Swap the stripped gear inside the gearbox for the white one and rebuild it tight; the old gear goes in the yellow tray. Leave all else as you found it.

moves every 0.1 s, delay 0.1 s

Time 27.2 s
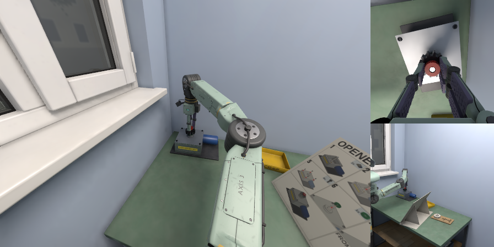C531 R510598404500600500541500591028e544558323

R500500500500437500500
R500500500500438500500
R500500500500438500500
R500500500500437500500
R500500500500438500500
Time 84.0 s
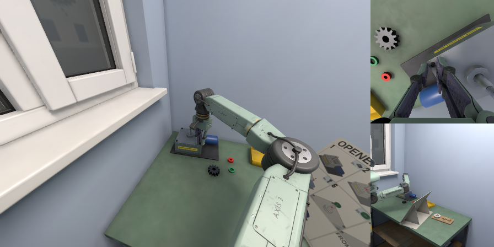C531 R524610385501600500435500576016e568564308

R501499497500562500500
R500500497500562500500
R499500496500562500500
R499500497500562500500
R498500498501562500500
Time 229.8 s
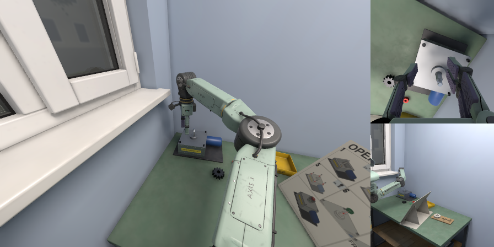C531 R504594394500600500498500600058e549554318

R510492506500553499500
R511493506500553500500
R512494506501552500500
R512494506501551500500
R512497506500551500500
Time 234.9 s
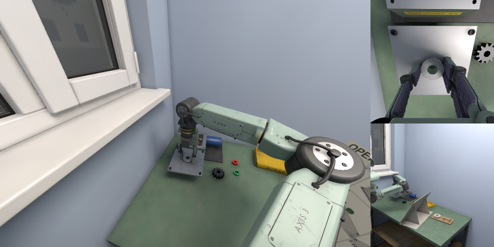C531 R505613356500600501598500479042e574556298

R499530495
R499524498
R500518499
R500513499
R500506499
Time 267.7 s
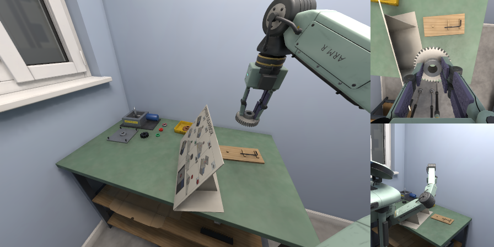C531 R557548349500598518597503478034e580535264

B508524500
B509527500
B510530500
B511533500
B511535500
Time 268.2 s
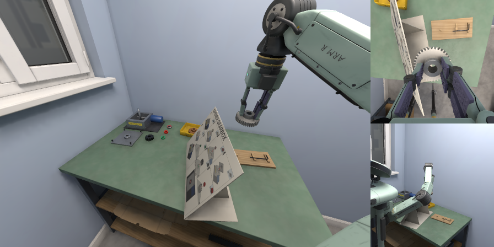C531 R557548349500598518597503478034e580535264

B512538500
B513540500
B514542500
B514542500
B514543500
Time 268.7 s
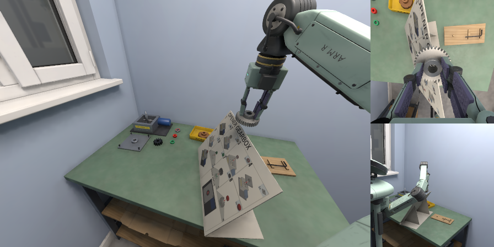C531 R557548348501598518597503478034e578535265

B515545500
B515547500
B515547500
B515547500
B515546500
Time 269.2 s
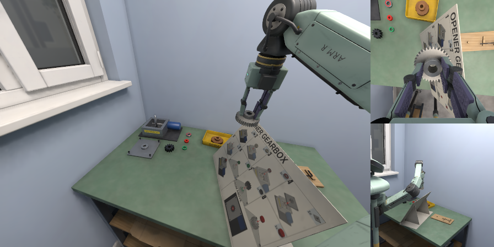C531 R557548348501598518597503478034e578535265

B515546500
B516547500
B515546500
B515545500
B514544500
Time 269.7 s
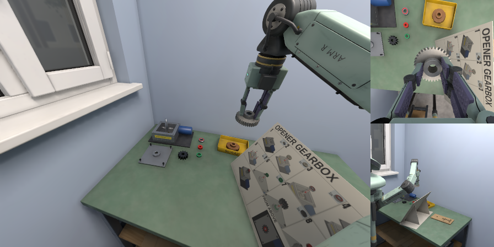C531 R557548348501598518597503478034e580535264

B514542500
B513540500
B513538500
B512537500
B511535500
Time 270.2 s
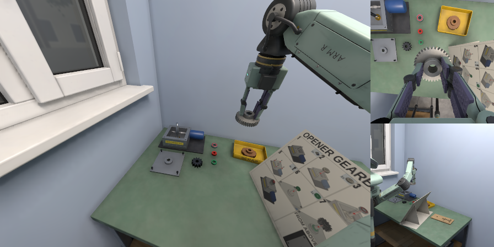C531 R557548349501598518597503478034e580535264

B510532500
B510529499
B509525499
B508522500
B506520501
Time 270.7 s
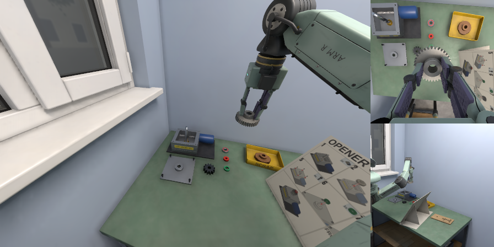C531 R557548348501598518597503478034e579535265

B505517500
B504513500
B504510500
B502507500
hold
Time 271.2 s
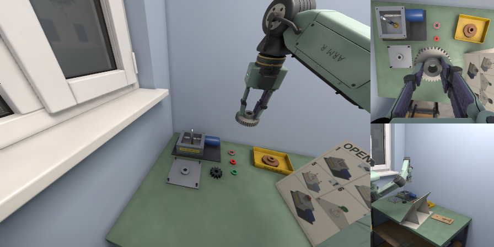C531 R557548349501598518597503478034e579535264

hold
hold
hold
hold
hold
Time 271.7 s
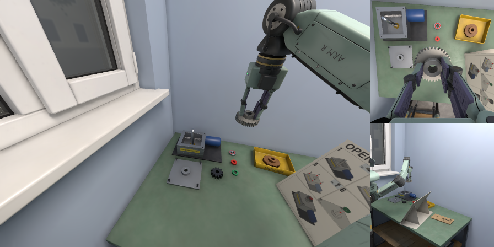C531 R557548348501598518597503478034e580535264

hold
R494499507
R486500516499500500500
R479506525498500500500
R474513531498500500500
R471518534497500500500
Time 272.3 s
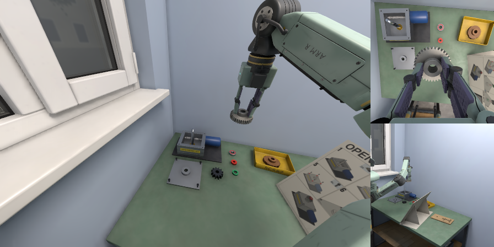C531 R552549354500599516597503478034e577533270

R470521534497500500500
R469523535497500500500
R471524535498500500500
R472525534498500500500
R472526533498500500500
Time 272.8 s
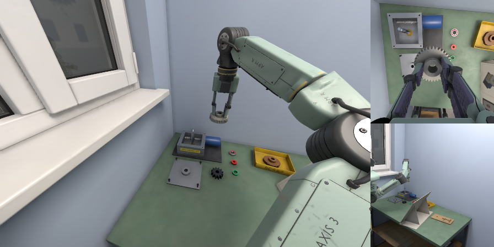C531 R537560372500600510597502478034e568535290

R471527533497500500500
R472528533497500500500
R472530533497499500500
R474530531498499500500
R476530528498500500500
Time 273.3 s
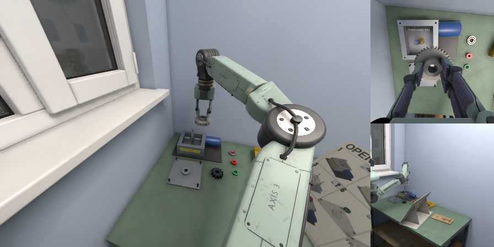C531 R524572388500600504597500478034e555542308

R481527523498500500500
R486523516
R492518511
R496510505
R499504502
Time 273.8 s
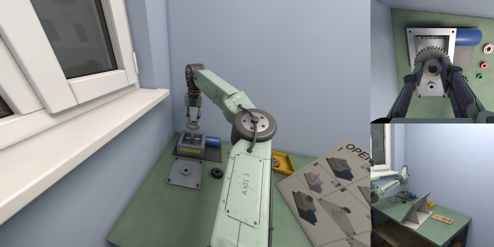C531 R513587400500600500598500479034e545549319

hold
hold
R500503499
R500507499
R500511499499501501500
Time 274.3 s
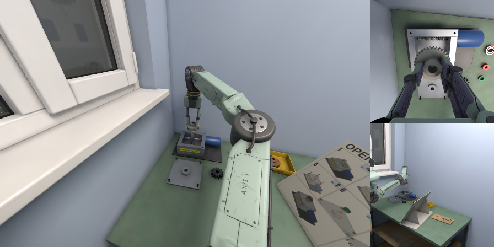C531 R513589400500600500598500478034e545550319

R500513500
R500515500500500500500
R500517500
R500522500
R500527500
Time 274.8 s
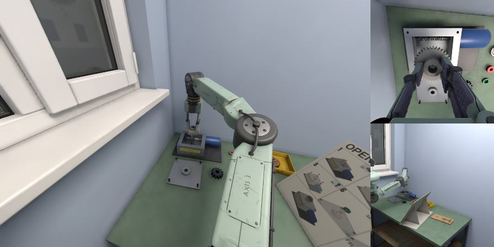C531 R513596400500600500598500478034e548553319

R500530500
R500531500
R500531500
R500529500
R500524500
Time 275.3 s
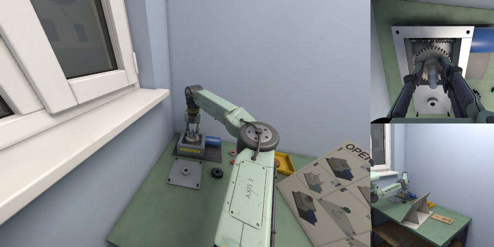C531 R513610400500600500598500478034e552559319

R500515500
R500507500
hold
hold
hold
R500501500500500500512
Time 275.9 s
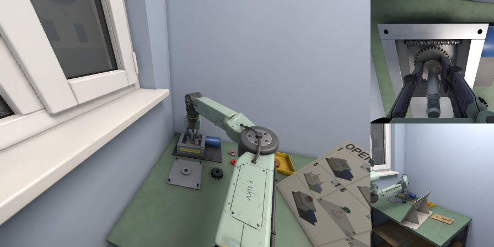C531 R513618400500600500598500478034e553563320

hold
hold
hold
R500498500
R500490500
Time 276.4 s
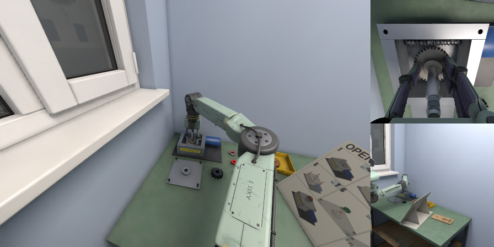C531 R513619400500600500598500478046e553563319

R500478500
R500465500
R500456500
R501452499
R506453498500500500507
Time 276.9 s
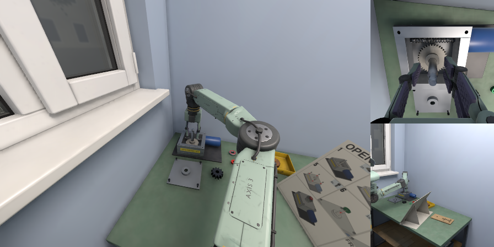C531 R513605400500600500598500478046e551557319

R522467495
R539488492
R549505491
R549514490
R547520490
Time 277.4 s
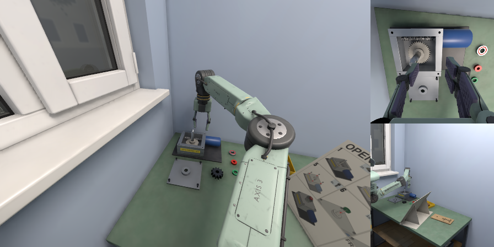C531 R527593397500600500598500478053e555551314

R546522490
R547525490
R545526490
R543528491
R542529492
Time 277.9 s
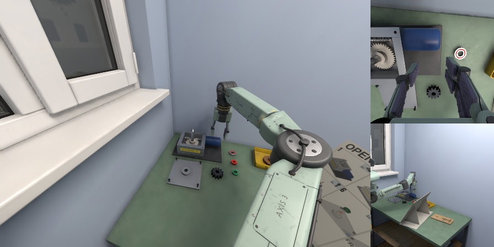C531 R551605392500600500598500478053e569557304

R539530492
R534529492
R525526494
R517522496
R508512499
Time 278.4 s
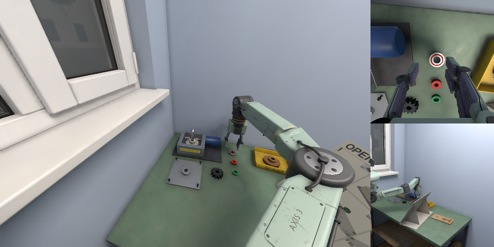C531 R570619388499600500598501478053e577565298

hold
hold
hold
hold
hold
R499510500
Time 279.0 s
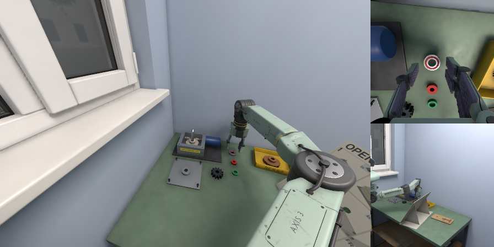C531 R572623388500600500598500478053e578566298

R499519500
R500522499
R500516500
R500509500
hold
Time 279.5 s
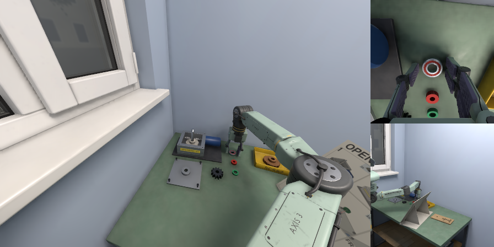C531 R571630388500600500598500478053e579570298

hold
R500499500500500500460
R500500500500500500460
R500500500500500500460
R500500500500500500460
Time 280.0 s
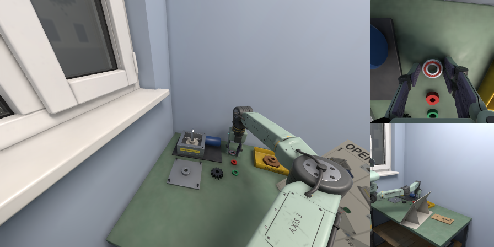C531 R571631388500600500598500478043e579570298

R500500500500500500461
hold
hold
hold
hold
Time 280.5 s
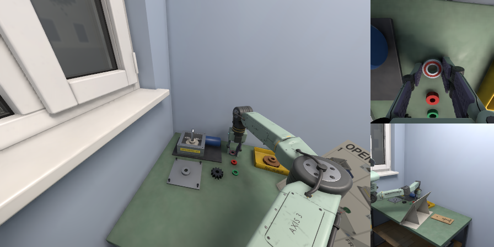C531 R571631388500600500598500478038e579570298

hold
R498489500
R495477501
R487465503
R478460505
R468458507
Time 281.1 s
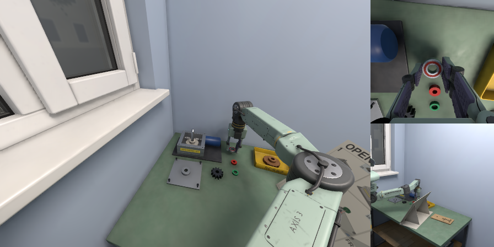C531 R569623388500600500598500478038e578566298

R462462508
R458466509
R455469510
R452471511
R451474511
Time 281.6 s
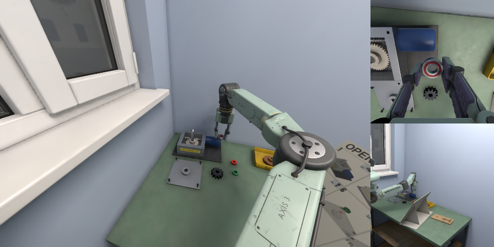C531 R549603393500600500598500478038e568556305

R451478510
R450481511
R453486510
R457492509
R466499507
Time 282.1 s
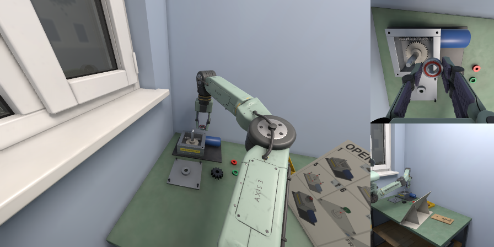C531 R524592398500600500598500478038e553551315

R477504505
R488504503
hold
hold
R501500500
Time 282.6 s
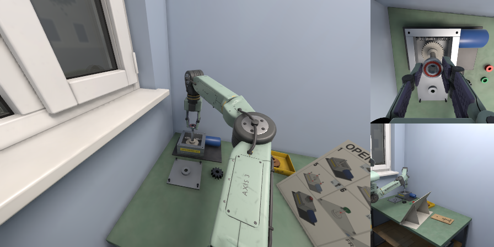C531 R513593400500600500598500478038e546551319

hold
hold
R500504500
R500508499
R500512499
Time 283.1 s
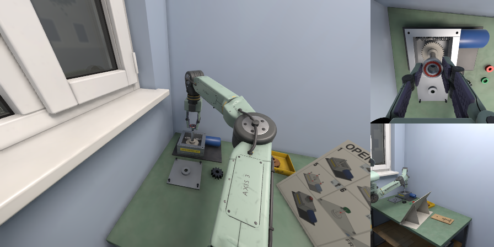C531 R513594401500600500598500478038e547552319

R500513500
R501515500
R501516500
R500521500
R500525500
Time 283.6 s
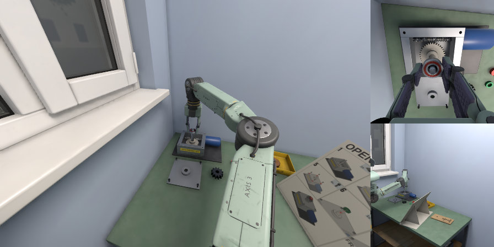C531 R513601400500600500598500478038e549555319

R500529500
R500528500
R500524500
R500515500500499500500
R500507500
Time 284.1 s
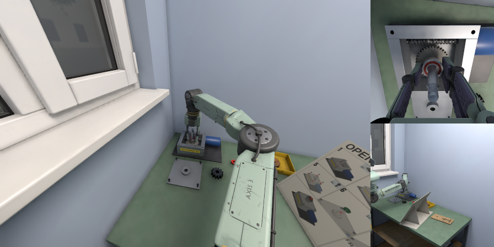C531 R513615400500600500598500478038e552561319

hold
R500501500
hold
R500501500500500500511
hold
hold
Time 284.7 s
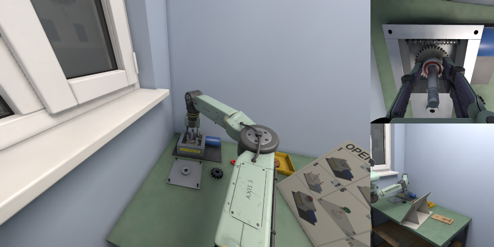C531 R513616400500600500598500479040e552561319

R500500500
R500498500
R500489500
R500477500
R500462500
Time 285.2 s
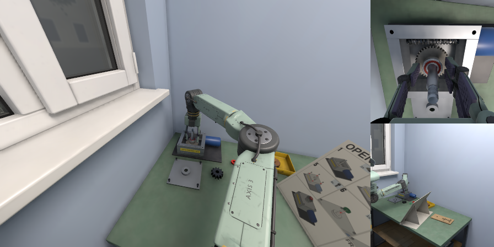C531 R513613400500600500598500479049e552561319

R499455498500500499509
R497458489
R495468477500500500500
R494490464
R491509455
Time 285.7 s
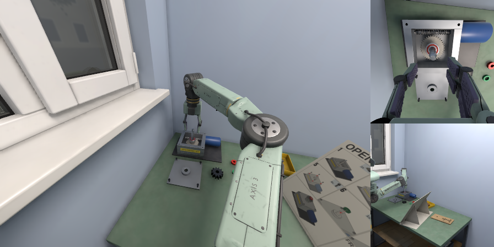C531 R512594394500600500598500479058e551551316

R490521451e532502477
R490525451e530506478
R490528453
R490530454
R491531458
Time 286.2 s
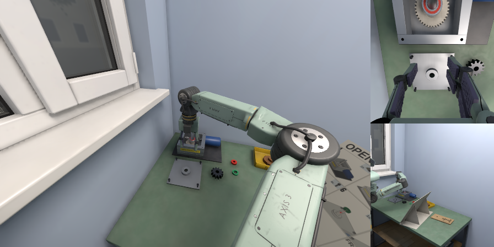C531 R507606369501600501598499479058e566551304

R492531463
R494529473
R496524482
R498514491
R500505497
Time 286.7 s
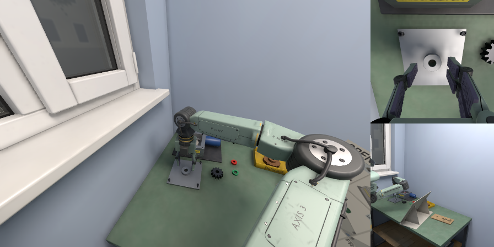C531 R503619355501600500598500479058e574554298

hold
hold
hold
hold
R499510501500499500500
R499519501500498500500
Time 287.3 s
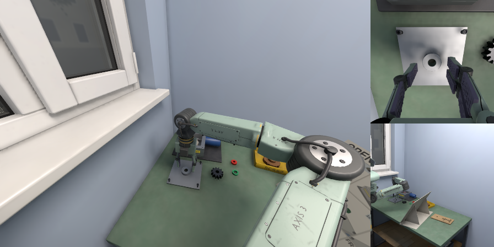C531 R503620354500600500598500479058e574555298

R500521501
R500516500
R500509500
hold
R500500500
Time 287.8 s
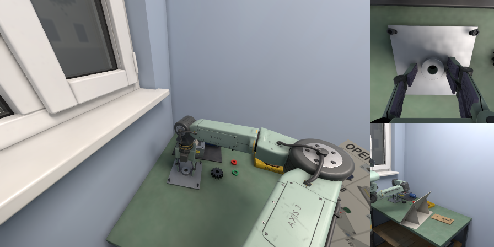C531 R503629355500600500598500480058e574559300

R500500500500500500460
R500500500500500500460
R500500500500500500460
R500500500500500500460
R500500500500500500460
R500500500500500500490
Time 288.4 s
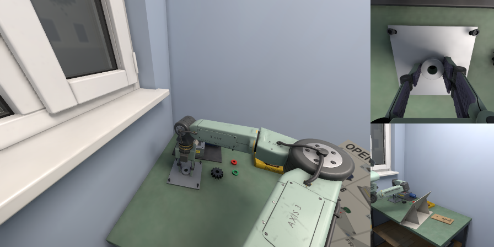C531 R503629355500600500598500480043e574559300

R500500500500500500490
R500500500500500500490
hold
hold
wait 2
R500489500
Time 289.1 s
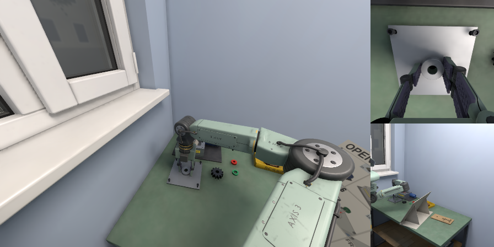C531 R503629355500600500598500481043e574559300

R500477501
R501463504
R502455508e495487499
R503450516e494498506
R504450522e490499511
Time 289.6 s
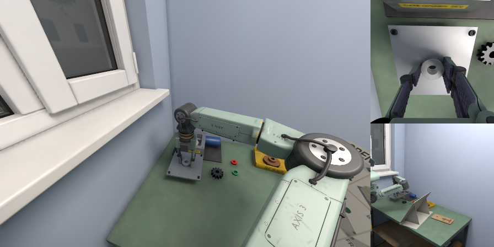C531 R504613357500600500598500481042e573554298

R506454529500501500500
R507456535
R508462540
R509468543
R510476547
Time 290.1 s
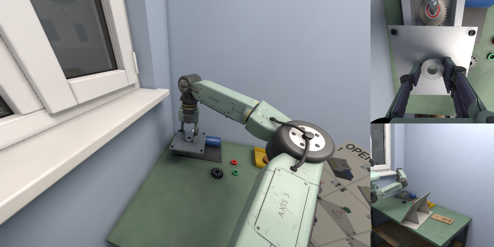C531 R508591374500600499598500480042e564550305

R510482549
R509492548
R509502543501501499500
R506512530e480505513
R504515517
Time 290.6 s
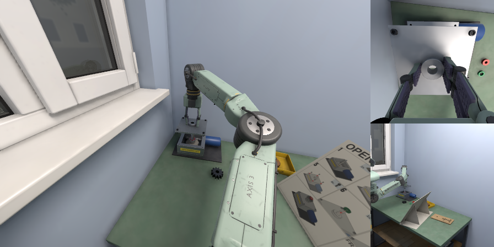C531 R512587398500600498598500479042e548550318

R502510507
hold
hold
hold
R500502500501500500500
R500507499
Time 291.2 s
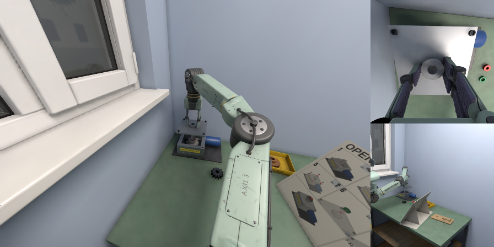C531 R513591401500600499598500479042e546552319

R500511499
R500514500
R500516500
R500518499
R500523499
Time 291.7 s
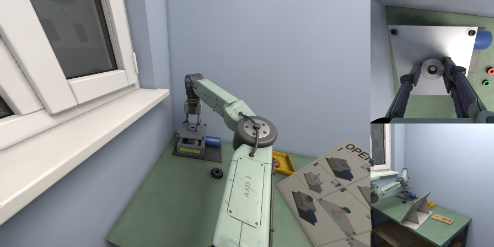C531 R513598401500600500598500479042e548555319

R500527500
R500523500
R500516500
R500507500
hold
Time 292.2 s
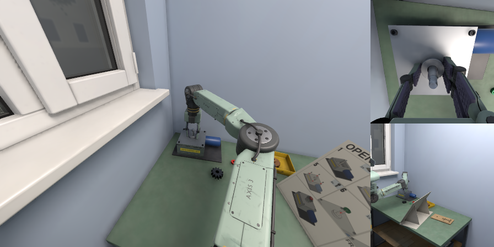C531 R513610400500600500598500479042e552560319

hold
R500502500500500500511
hold
hold
hold
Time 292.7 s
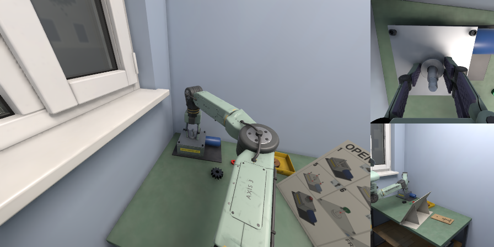C531 R513611401500600500598500479050e552561320

hold
hold
R500494500
R500484499
R500470500
R500458500
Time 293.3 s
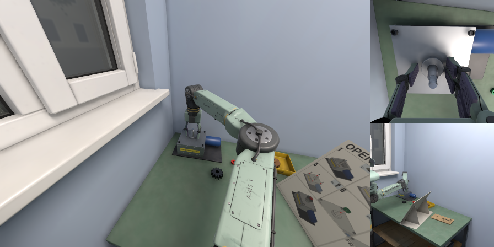C531 R513608400500600500598500479054e551559319

R498459503500489500472
R494475509500469500500
R492492514500454500500
R491500515500447500500
R492503514501446500500
